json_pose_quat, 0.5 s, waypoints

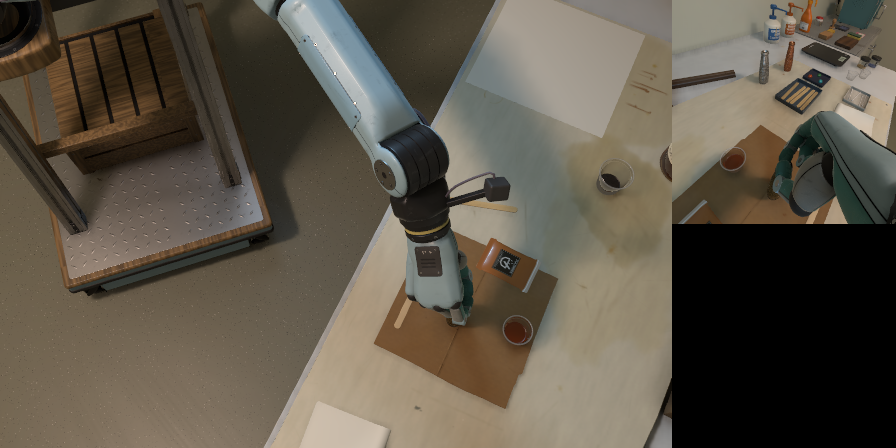R 892 494 110, 21 41 -89, 89 -45 0, 0, tips 18 40 106, 19 51 108, 6 43 67, -10 41 60, -21 41 54. Camera 1094 252 1098, -35 10 -93, 31 95 -2
{"arm": {"position": [0.892, 0.494, 0.110], "rotation": [0.122, -0.828, -0.510, -0.200], "gripper": 0.000, "thumb": [0.018, 0.040, 0.106], "index": [0.019, 0.051, 0.108], "middle": [0.006, 0.043, 0.067], "ring": [-0.010, 0.041, 0.060], "little": [-0.021, 0.041, 0.054]}}

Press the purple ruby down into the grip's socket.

{"arm": {"position": [0.890, 0.491, 0.124], "rotation": [0.122, -0.829, -0.508, -0.201], "thumb": [0.017, 0.037, 0.109], "index": [0.019, 0.054, 0.110], "ring": [-0.010, 0.042, 0.058], "little": [-0.021, 0.041, 0.053]}}
